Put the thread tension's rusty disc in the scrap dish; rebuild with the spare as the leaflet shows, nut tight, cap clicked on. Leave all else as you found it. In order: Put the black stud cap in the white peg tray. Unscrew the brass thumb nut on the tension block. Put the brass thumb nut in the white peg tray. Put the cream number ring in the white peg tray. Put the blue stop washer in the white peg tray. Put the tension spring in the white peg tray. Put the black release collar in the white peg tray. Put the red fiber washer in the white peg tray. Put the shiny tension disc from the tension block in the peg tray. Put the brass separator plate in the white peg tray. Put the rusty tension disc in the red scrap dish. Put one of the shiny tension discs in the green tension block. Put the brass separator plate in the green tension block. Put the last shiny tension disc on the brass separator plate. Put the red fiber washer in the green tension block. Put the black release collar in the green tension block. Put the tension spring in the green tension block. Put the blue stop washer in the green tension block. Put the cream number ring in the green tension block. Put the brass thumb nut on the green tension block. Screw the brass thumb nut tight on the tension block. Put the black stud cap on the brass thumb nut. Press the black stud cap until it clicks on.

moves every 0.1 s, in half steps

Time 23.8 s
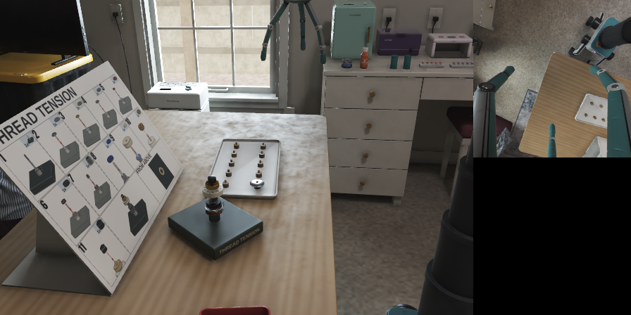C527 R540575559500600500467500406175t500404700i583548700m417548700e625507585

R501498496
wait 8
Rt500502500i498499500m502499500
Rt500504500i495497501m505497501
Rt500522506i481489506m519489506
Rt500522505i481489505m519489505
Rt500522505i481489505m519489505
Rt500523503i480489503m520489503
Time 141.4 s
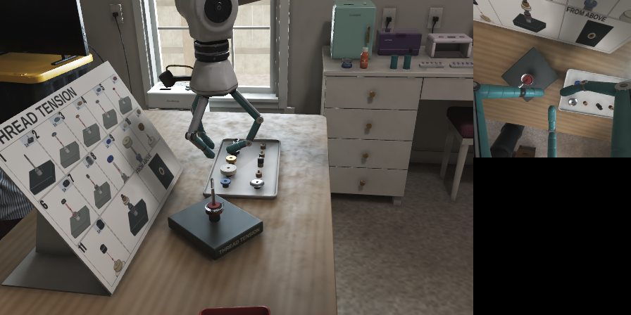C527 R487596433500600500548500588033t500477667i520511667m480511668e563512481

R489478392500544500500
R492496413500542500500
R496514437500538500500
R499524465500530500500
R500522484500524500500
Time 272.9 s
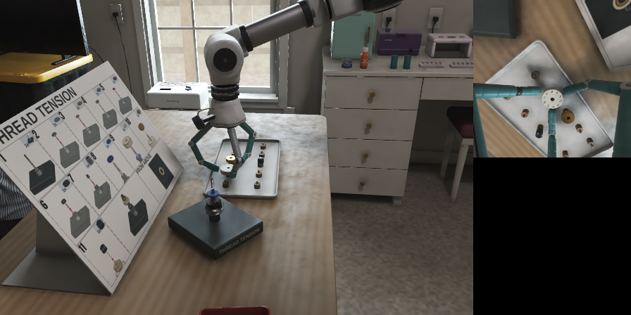C527 R491626470500600500472500596045t500471667i525514667m475514667e574522487

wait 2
Rt500505500i496498500m504498500
hold
Rt500505500i496498500m504498500
Rt500505500i496498500m504498500
Rt500501500i496498500m504498500
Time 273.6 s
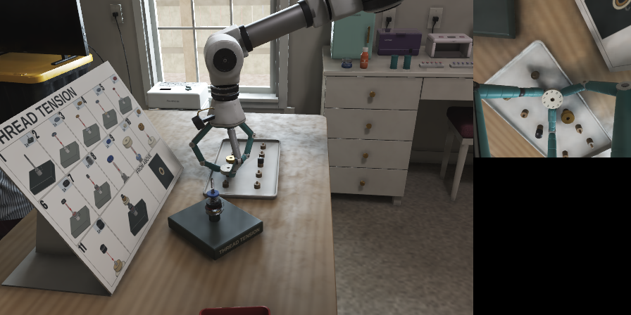C527 R491626470500600500472500596035t500477668i521512667m480512667e574522487

Ri500500501m504498500
Rt500503498i498498499m503498499
Rt500508496i493496496m506496496
Rt500511495i489494495m509495495
Rt500508497i492496496m507496496
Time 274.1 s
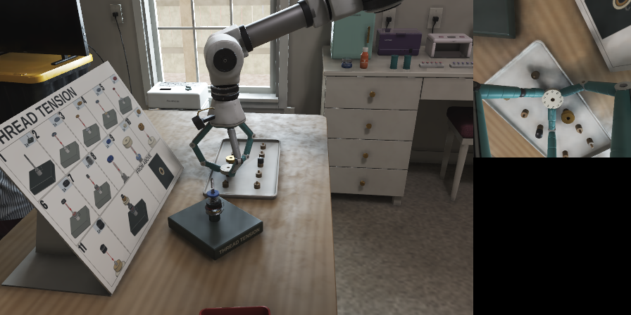C527 R491626470500600500472500596032t500478667i520511667m481510667e574522487

Rt500506497
Rt500506497i492495496
R502494499m508496496
R502490499
R502484499t500507497i492494496
R501476498
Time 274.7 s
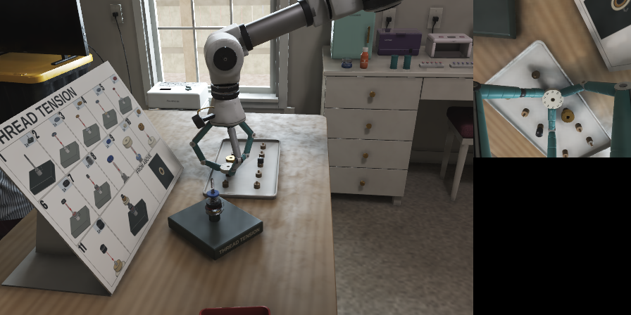C527 R491625470500600500472500596031t500478667i520512667m481510667e574522487

R501462496500508500500m509496496
R501444490500524500500i491494495
R499426473500538500500t500508497
R497412450500546500500i490494495
R493412424500548500500
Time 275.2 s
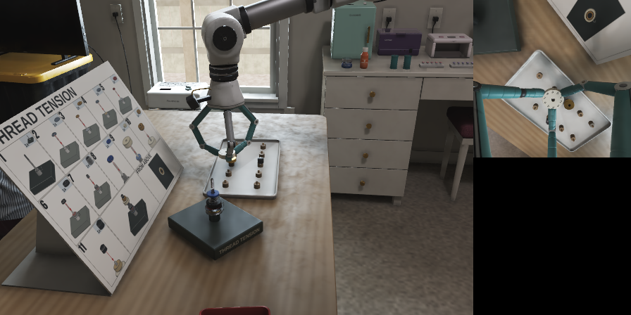C527 R491613466500600500490500599031t500479667i520511667m482511667e575517489

R490422402500548500500t500508496m510495495e469470486
R490436388501548498500i489493494e462472478
R488444381501548498500i489492494
R488446379501548498500
R488446379500548500500
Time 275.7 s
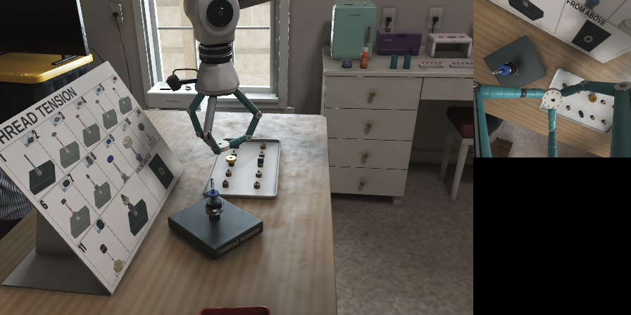C527 R489600446500600500522500597030t500479667i520511667m482511666e566511484

R490448382500548500500
R490454388500550500500
R491470400498550499500
R492492421500548500500
R497512448500544500500
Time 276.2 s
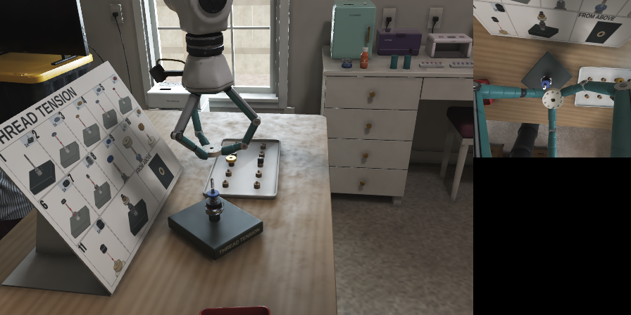C527 R486591421500600500559500581030t500479667i520511667m482511666e556509474

R499520473500538500500
R501518488499528502500
R503510497499516502500
hold
R502498499500502500500
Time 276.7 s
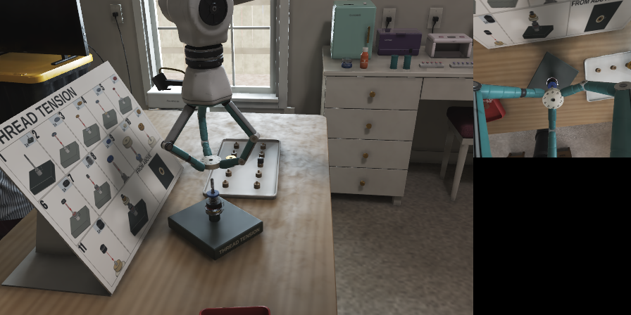C527 R486594418500600500573500568030t500479667i520511667m482511666e555511473

hold
hold
R501498496
hold
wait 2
R501520496
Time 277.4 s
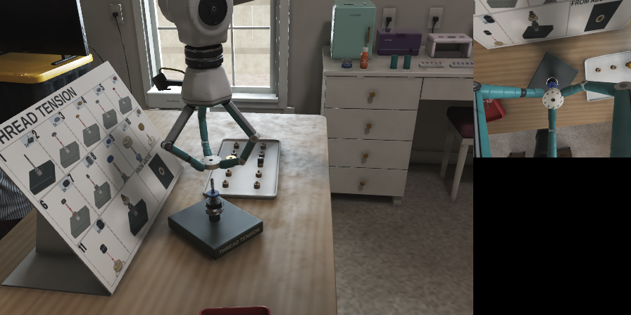C527 R486595418500600500574500568030t500479667i520511667m482511666e555511473

R502540494
R502542494
R501526496
R501512498
R501508498
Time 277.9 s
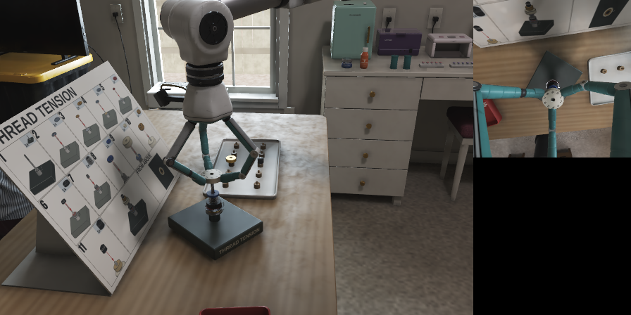C527 R486601418500600500574500568030t500479667i520511667m482511666e555514472

Rt500508497i488493493
hold
hold
hold
R503508497
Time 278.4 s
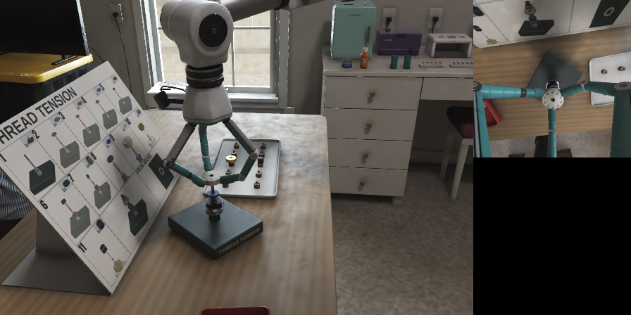C527 R485602418500600500574500568030t500479667i519511666m482511666e555515471

R503518497
R503528497
R501528496
R502524499
R502516499
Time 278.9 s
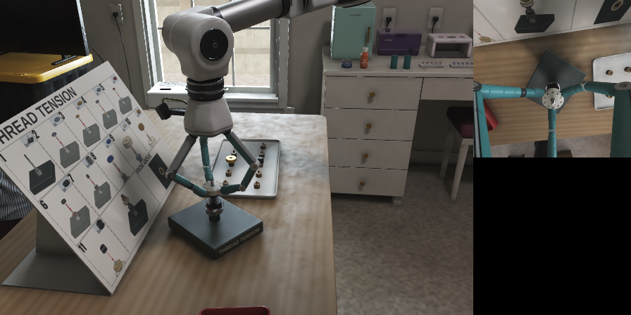C527 R486608417500600500574500568030t500479667i519511666m482511666e555517471

hold
hold
hold
Rt500506497i492495496m508497496
Rt500502499i497498499m503499499
Rt500499500i500500501m499500500
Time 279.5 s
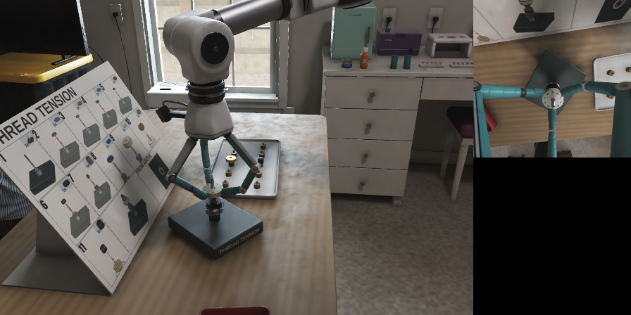C527 R486608418500600500574500568032t500478667i520512666m481511667e555518471

Rt500499500i501500500m499500500
Rt500498500i501501500m499501500
Rt500498500i502501499m498501500
Rt500495500i503502500m496503500
Ri504502500
Ri502501501
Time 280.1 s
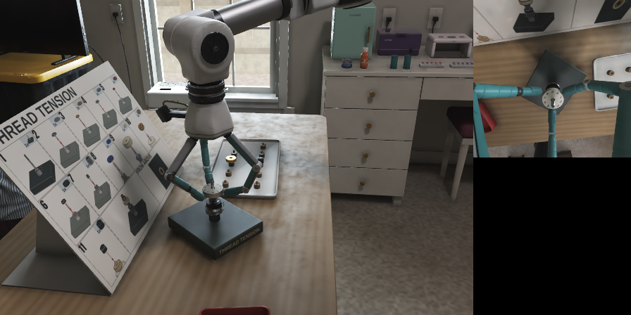C527 R486608418500600500574500568043t500472667i525514666m476514667e555518471

hold
R501496496m499500501
R501488496
R501474496
R501454498
R501438502500498500500
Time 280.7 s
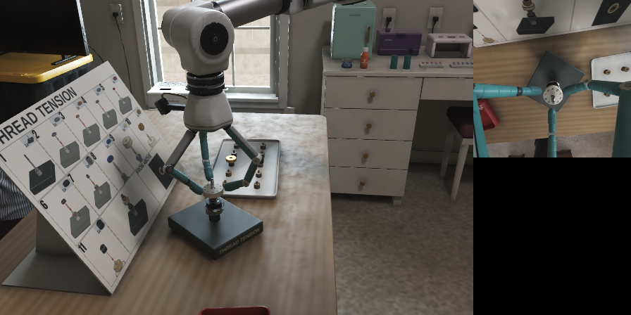C527 R486604418500600500574500568044t500472667i525514667m475514668e555516471

R504438524500486500500
R507448551500472500500
R511474584500460500500
R514494605501456498500
R515510616501454498500
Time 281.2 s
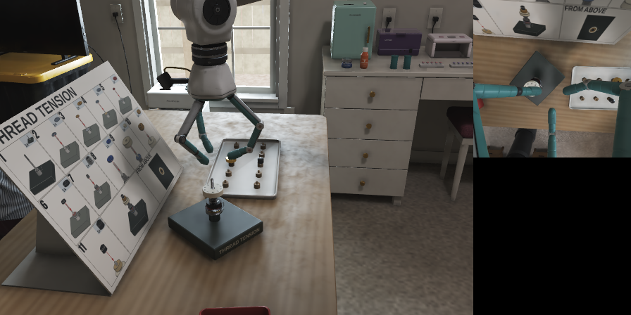C527 R487597433500600500556500583044t500472667i525514667m475514668e561511479

R517516618500454500500
R517518618500454500500
R514518619502454501500
R515518618502454501500
R515520618502454501500
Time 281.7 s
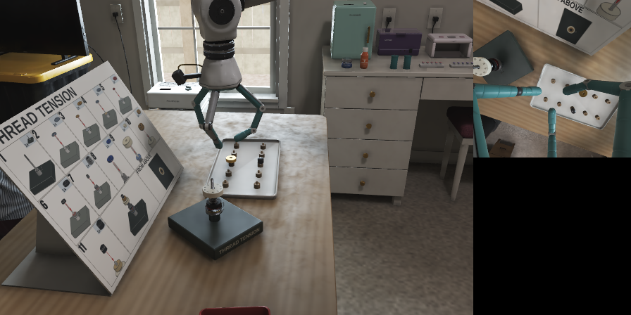C527 R490601459500600500524500597044t500472667i525514667m475514668e572512488

R515524616500454500500
R514530611500454500500
R513548592500454500500
R510566571502456501500
R508574541502458501500
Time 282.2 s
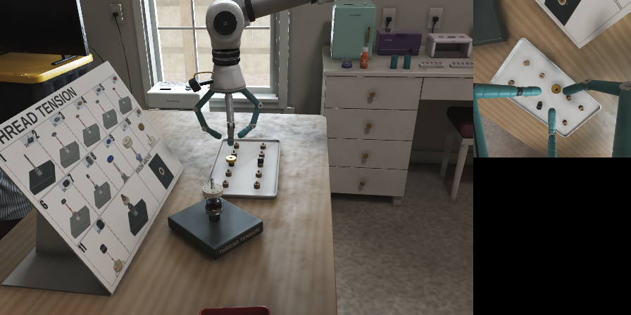C527 R493611480500600499490501600044t500472667i525514667m475514668e578515492

R503566521502462501500
R503548505502470501500
R500530500501478502500
R502514499501486502500
hold
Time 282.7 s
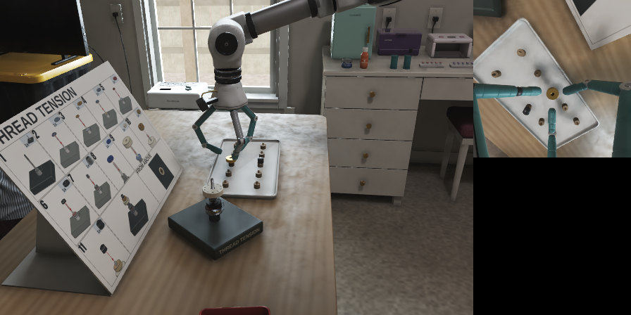C527 R493620482500600500471500596044t500472667i525514667m475514668e578520490

R502498499500498500500
R501498496
hold
hold
hold
R501510496t500503500i498499500m503499499
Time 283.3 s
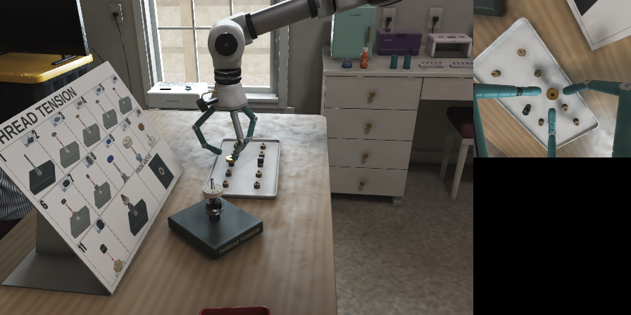C527 R493621482500600500471500596044t500472667i525514667m475514668e578520490

R499522496t500505500i496498500m505498499
R499524496i496498500m505498500
R499516496t500501500i500499500m500499500
R501506496t500503499i496498499m503498499
Rt500501500i498499500m501499500
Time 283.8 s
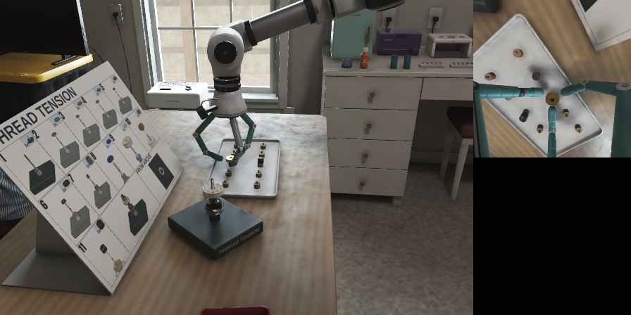C527 R492625482500600500471500596035t500477667i521512667m479512667e577522489

Rt500503499i496498499m504498499
Rt500500501i500500501m500500501
hold
Rt500499501
Rt500505500i496497500m504498500
hold
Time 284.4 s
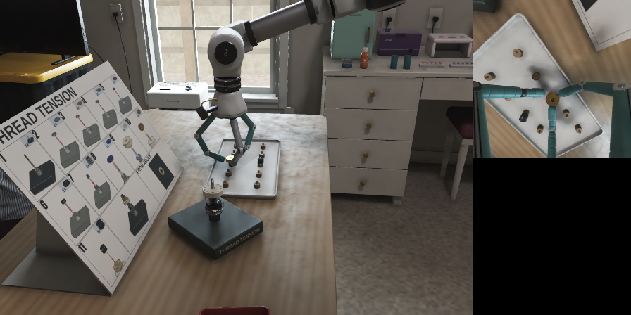C527 R493625482500600500471500596026t500481668i517510667m483510667e577522489

Rt500505500i496497500m504497500
Rt500505500i496498500m504497500
Rt500505500i500501500m500500499
Rt500502498i497499498m503499498
Rt500505495i493496495m508496495
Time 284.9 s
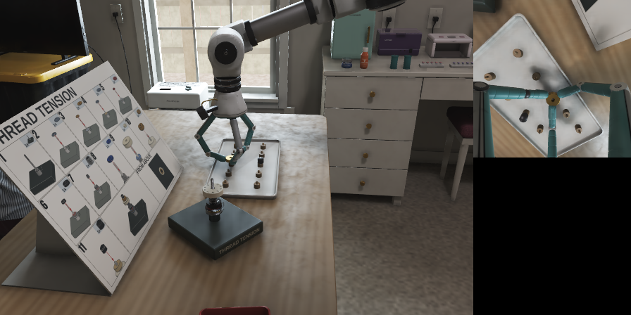C527 R493625482500600500471500596021t500485667i515509667m485509667e577522489

Rt500507494i488493493m513492493
hold
hold
R501494498
R501490498
R501484498t500507497
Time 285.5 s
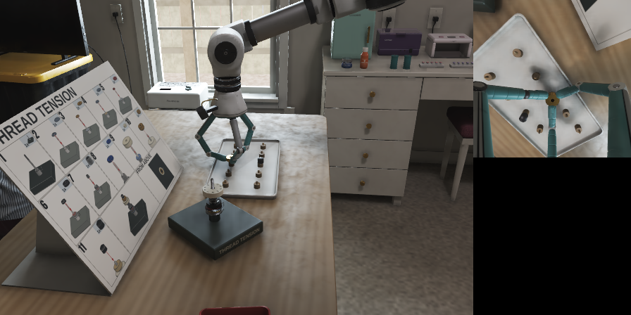C527 R492625482500600500471500596018t500486666i513507666m485508667e577522489

R503476497
R503464497500492500500
R502452492500476500500
R501440482500462500500e500470508
R498428467500454500500i490496496
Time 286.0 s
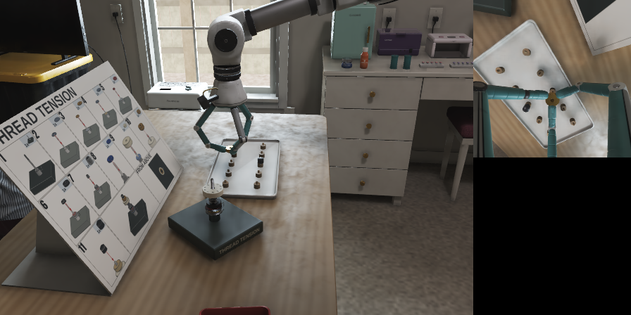C527 R492619481500600500464500593018t500486666i513507666m485508667e578518491

R495428447500452500500
R494438428501450498500
R493452416501450498500
R491462407501450498500
R492468403500452500500
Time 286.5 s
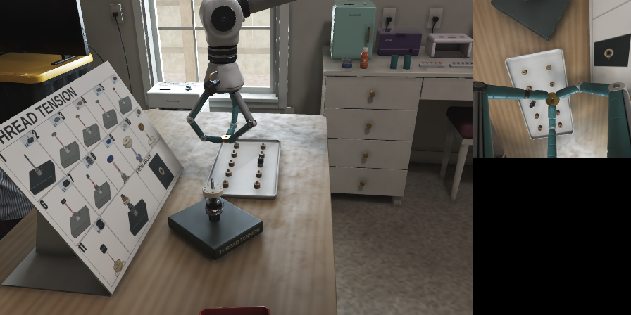C527 R491606468500600500433500574018t500486666i513507666m485508667e575512490

R490470402500452500500
R492470403500452500500
R492470403500452500500
R492470403498452499500i489496495m512493493
R490470402498452499500
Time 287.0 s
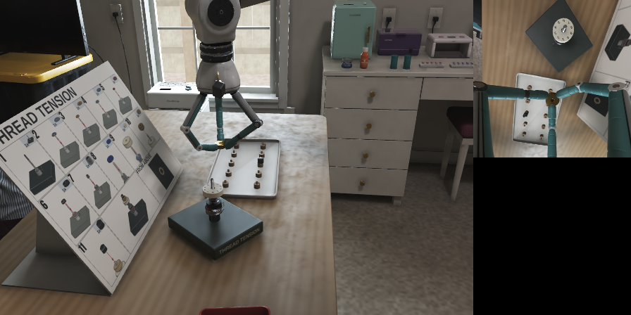C527 R489600448500600500411500545018t500486666i513507666m485508667e567510485

R490470402500452500500
R492472403500452500500
R492476405500452500500
R491482407500452500500
R493494422500452500500
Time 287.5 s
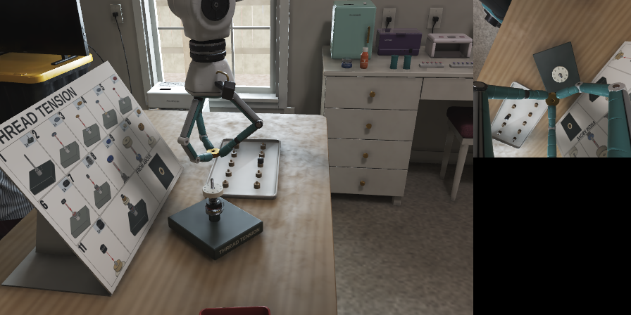C527 R486594425500600500400500506018t500486666i513507666m485508667e558509476

R496512443500452500500
R498522467500454500500
R500524484500460500500
R500516494500470500500
hold
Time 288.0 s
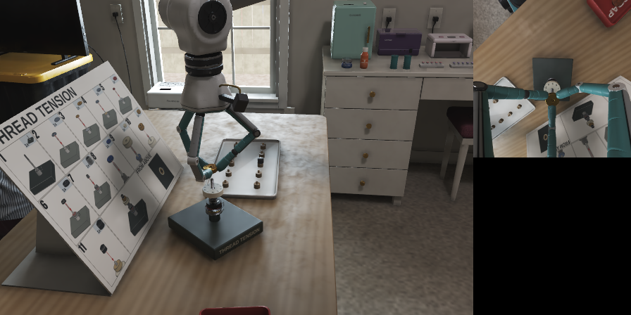C527 R486597418500600500403500477018t500486666i513507666m485508667e555511472

Rt500506498m513494493
hold
hold
hold
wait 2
R503502497
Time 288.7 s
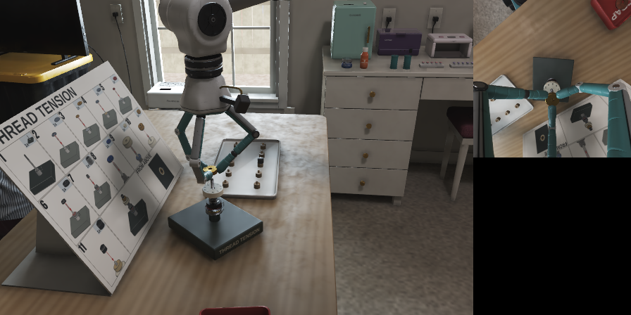C527 R485598418500600500404500472018t500486667i513507666m486508667e555511472

R505506495
R505510495
R503508497
R502508499
R501506498
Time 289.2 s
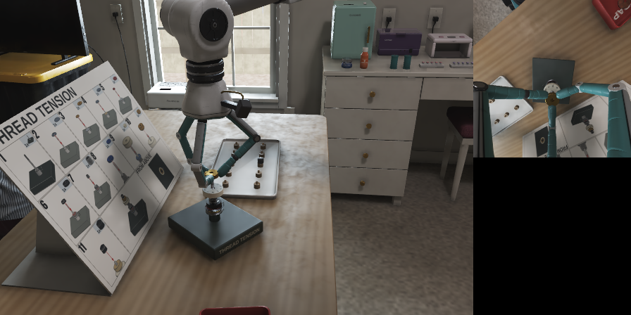C527 R486600418500600500404500472018t500486667i513507666m486508667e555512472

R503504497
hold
hold
R501498498
hold
hold
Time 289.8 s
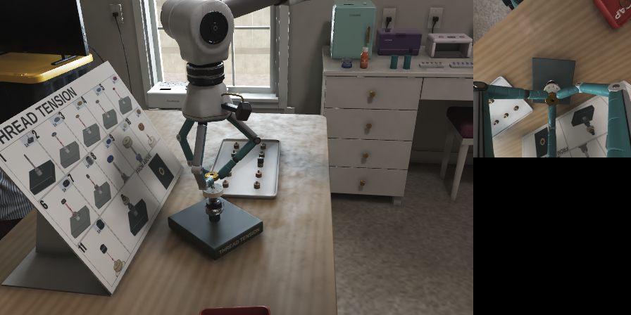C527 R486601418500600500404500472018t500486667i513507666m486509667e555512472

R501504496
R501510496
R502514499
R502512499
R502508499i489497495m513493492
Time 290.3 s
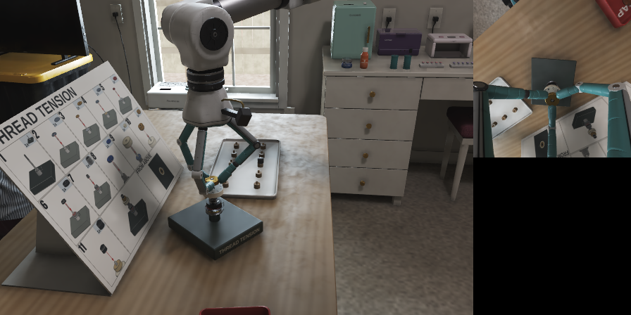C527 R486604418500600500404500472018t500486667i513507666m486509667e555513471

R501504496
R501502496
hold
Rm512494493
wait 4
R501498498502510501500
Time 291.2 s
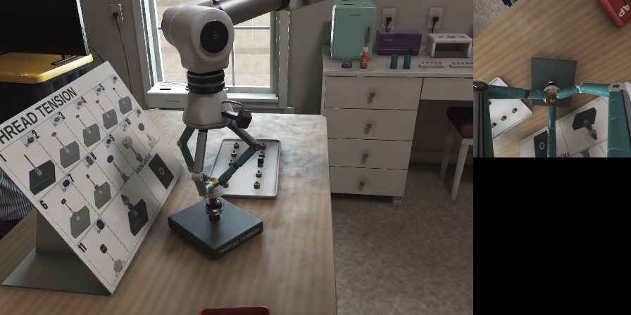C527 R486604418500600500404500472018t500486667i513508666m485508666e555514471

R501498498502548501500t500505497i491497495m511495494
R501498498500590500500e501498502
R501498498500620500500
R501498498500632500500i491497496
R502498499500636500500
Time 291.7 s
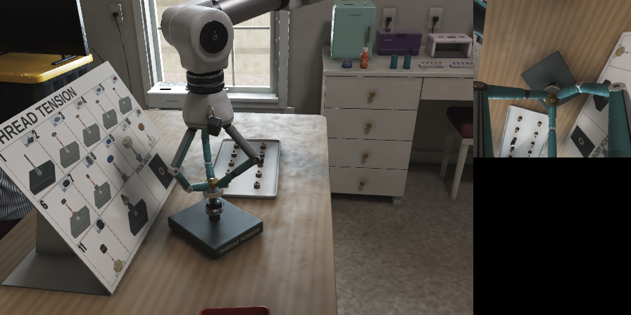C527 R486604418500600500410500543018t500486666i513508666m486509666e555514471

R502498499499638502500
R502498499499638502500
R502498499500638500500
R502498499500636500500
R502498499500636500500
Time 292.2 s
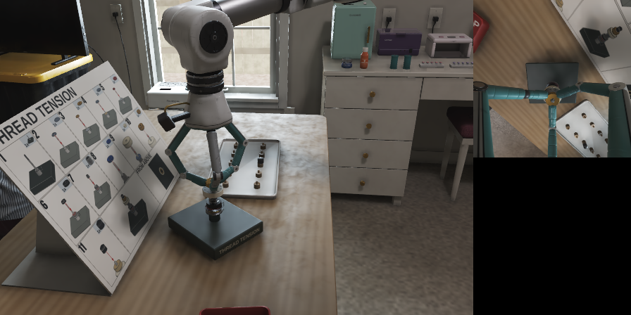C527 R486604418500600500490500600018t500485666i514507667m486509666e555516471

R504498499500636500500
R504496499500638500500
R504498499500638500500
R505498497500638500500
R505496497500636500500
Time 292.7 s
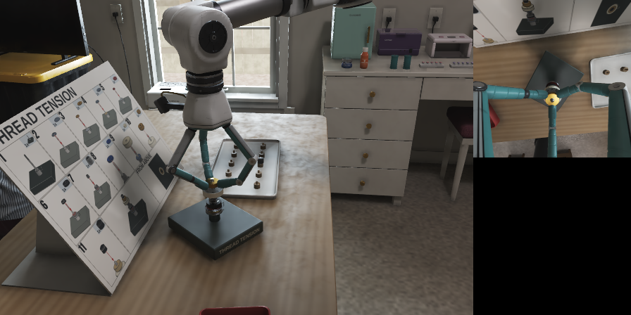C527 R485604418500600500580500560018t500485667i514507667m486508666e556518471

R505496497500636500500
R505496497502636501500
R503496497502636501500
R503496495500636500500i491499496m510495495
R503496495500638500500
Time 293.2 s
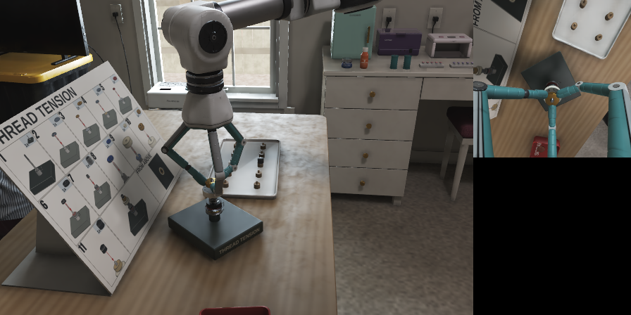C527 R486605418500600500596500473018t500485667i514507667m486508666e556520471

R503496497500638500500
R503498495500636500500
R502496494500636500500
R501496496502636501500
R501496496502638501500
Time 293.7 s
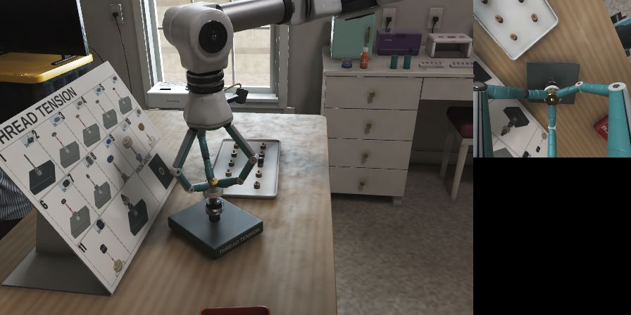C527 R486604418500600500517500401018t500485666i514507667m486508666e557524471

R501496496502638501500
R501496496499638502500
R501496496499628502500
R501496496500590500500
R499496498500548500500
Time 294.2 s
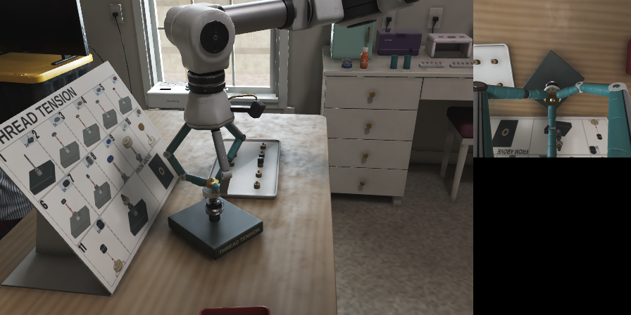C527 R486605418500600500435500424018t500485666i513508667m486508667e558527470

hold
hold
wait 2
Rt500503499i495499498m505497497
R501496498500490500500t500501500i499500500m501500500
R501496498500452500500t500499500i501500500m499500500
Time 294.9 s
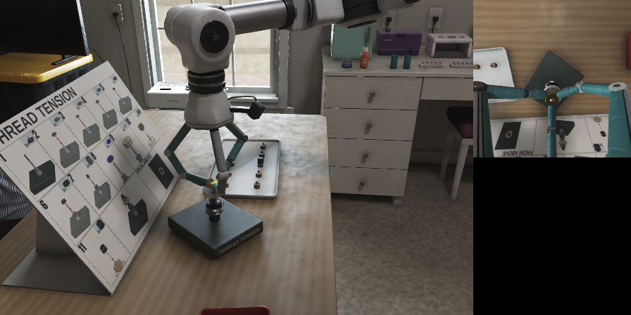C527 R486604418500600500434499425020t500484667i514508667m485508667e558527470

R501498498502408501500t500498500i501501500m499501500
R501498498502378499500t500498499i502501499m499501499
R501498498502366499500t500498500i502502500m498502500
R501496496501364498500t500498499
R501498496500362500500t500499500m499500500
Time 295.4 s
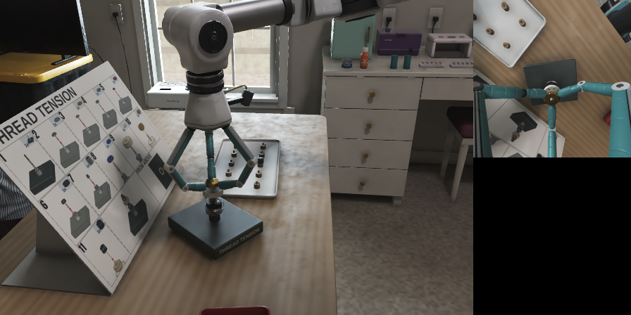C527 R486604418500600500518500402026t500481667i517510667m483510667e557524470

R501496498500362500500t500499500
R502498499500362500500t500499501
R502496499500362500500m500500501
R502498499500362500500
R501496496500364500500
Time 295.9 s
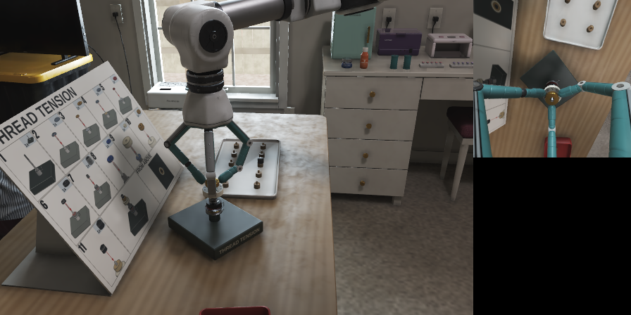C527 R486604418500600500594500465027t500480667i517510667m482510668e557521471

R501498496500364500500
R501498496500364500500
R502496499500362500500
R502496499500362500500
R502498499500362500500
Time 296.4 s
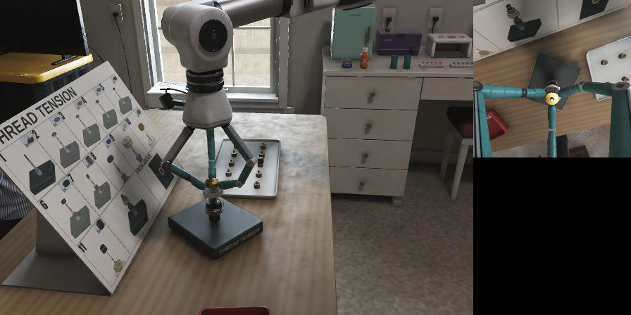C527 R486604418500600500578500562027t500480667i517510667m482510668e556519471

R501498498500362500500
R501498498500364500500
R501498496500364500500
R501496496500364500500
R501496496500362500500
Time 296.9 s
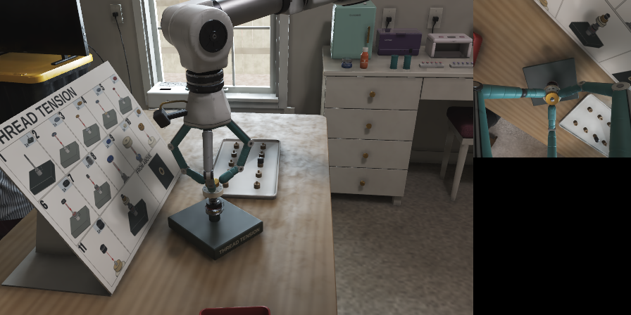C527 R486604418500600500498500600027t500480667i517510667m482510668e555517471

R502498499500362500500
R502498499500362500500
R502498499500362500500
R501498498500362500500
R501498496500364500500
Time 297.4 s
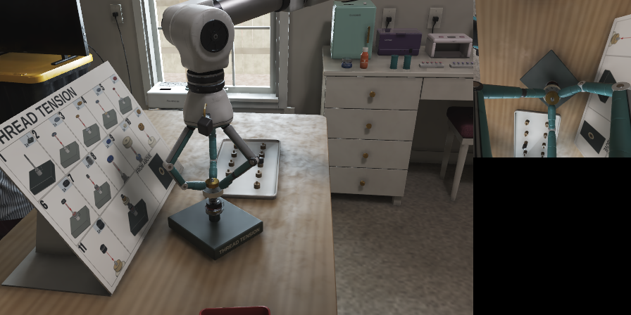C527 R486604418500600500413500549027t500480667i517510667m482510668e555515471

R501498498500364500500
R501496496500370500500
R501498498500408500500
R502498499500452500500
hold
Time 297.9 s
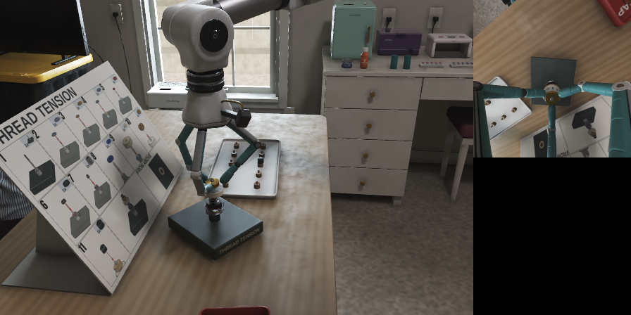C527 R486604418500600500404500471027t500480667i517510667m482510668e555514472

hold
hold
R501498496t500503500i498499500m503499500
R501498496500510500500t500505500i496498500m505498500
R501498496500548500500t500505500m505498500
R501498498500590500500t500499500i500500501m504497500e500500500
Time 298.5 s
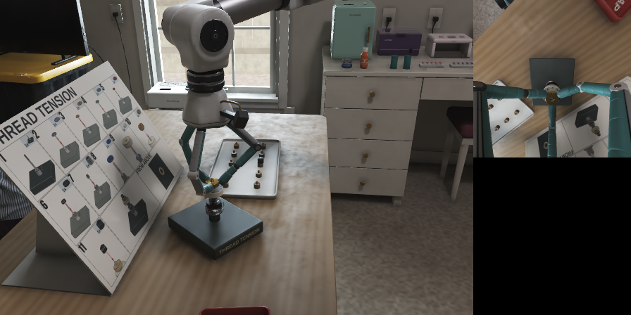C527 R486604418500600500402500479021t500483668i515508667m486509668e555514472

R501498498500622500500t500502499i498499499m502498498
R501498498500634500500t500505497i494497497m506496496
R503498497500636500500t500509495i490495494m508495494
R503498497500636500500m509495495
R501498498500638500500
